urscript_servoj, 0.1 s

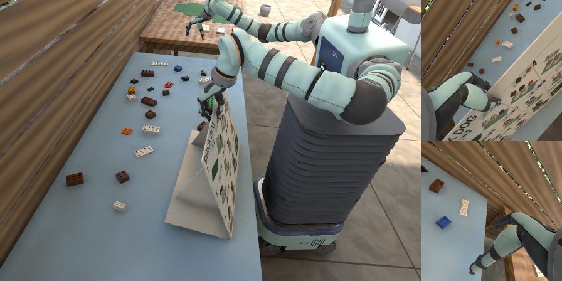R joints 40 59 9 75 65 -98 53, 580 -575 908, 0 0 -100, 84 -54 0, 81, tips 13 -10 103, 18 89 104, 3 90 105. L joints 96 76 -70 93 124 -97 56, 552 280 1001, -35 8 -93, -91 21 36, 0, tips 13 -35 104, 18 -44 105, 1 -44 105. Torso joints 186. Base. Camera 653 908 1448, -11 -76 -65, -99 7 9
servoj([0.6967, 1.0248, 0.1560, 1.3089, 1.1410, -1.7104, 0.9315]) # right
rq_move(0) # right
set_thumb([0.013, -0.010, 0.103]) # right
set_index([0.018, 0.089, 0.104]) # right
set_middle([0.003, 0.090, 0.105]) # right
servoj([1.6731, 1.3205, -1.2292, 1.6206, 2.1614, -1.6896, 0.9764]) # left
rq_move(255) # left
set_thumb([0.013, -0.035, 0.104]) # left
set_index([0.018, -0.044, 0.105]) # left
set_middle([0.001, -0.044, 0.105]) # left
set_torso([0.186])
set_base([0.000, 0.000, 0.0000])

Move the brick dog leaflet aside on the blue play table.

servoj([0.6946, 1.0251, 0.1575, 1.3111, 1.1418, -1.7102, 0.9321]) # right
servoj([1.6991, 1.3233, -1.2275, 1.6103, 2.1900, -1.7207, 0.9834]) # left
rq_move(254) # left
set_thumb([0.016, -0.061, 0.090]) # left
set_index([0.017, -0.028, 0.096]) # left
set_middle([0.004, -0.034, 0.099]) # left
set_base([0.000, 0.000, 0.0001])
